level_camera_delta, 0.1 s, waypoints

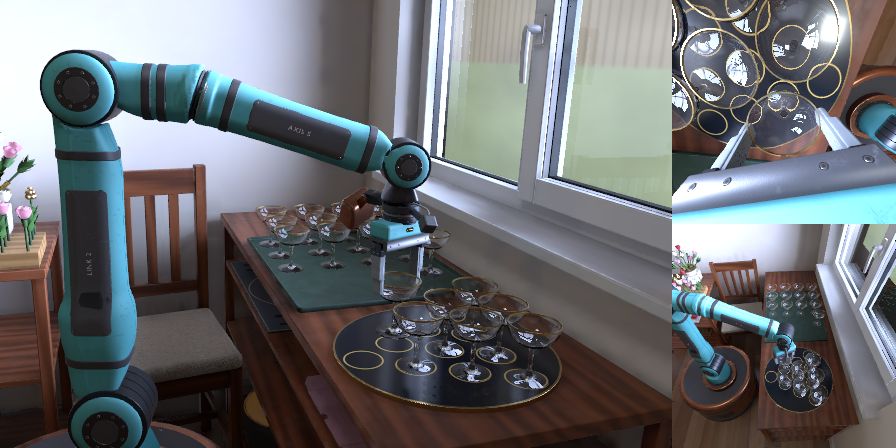R 125 403 1133, -1 100 0, -76 0 -66, 86. Base. Camera 1295, 1 25 97, 100 -3 0

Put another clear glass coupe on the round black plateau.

R500506500500501499496 B500500500
